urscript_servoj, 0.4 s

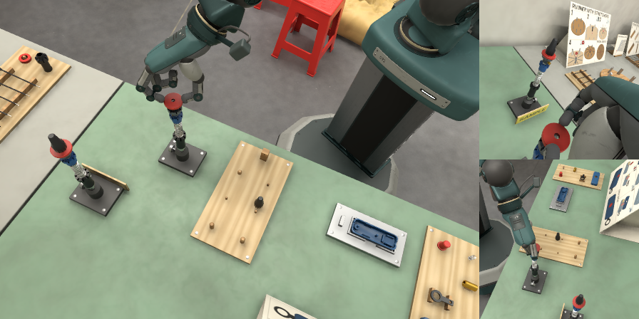R joints 19 22 101 16 24, 646 -173 212, 17 20 -96, 79 -62 1, 16, tips 18 25 107, 17 68 108, 6 44 64. Torso joints 587. Camera 831 161 718, -35 -30 -89, -75 66 7
servoj([0.3319, 0.3826, 1.7702, 0.2854, 0.4223])
rq_move(211)
set_thumb([0.018, 0.025, 0.107])
set_index([0.017, 0.068, 0.108])
set_middle([0.006, 0.044, 0.064])
set_torso([0.587])

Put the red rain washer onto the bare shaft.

servoj([0.3309, 0.3951, 1.7796, 0.2640, 0.4211])
rq_move(252)
set_thumb([0.018, 0.027, 0.105])
set_index([0.018, 0.064, 0.106])
